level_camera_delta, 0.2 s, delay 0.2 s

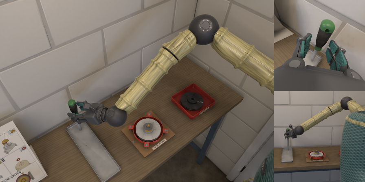R -273 875 634, -82 41 39, 43 -1 90, 56. Base. Camera 1042, 0 76 65, 100 0 0

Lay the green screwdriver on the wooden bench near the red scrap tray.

R496502502500500500500 B500500500
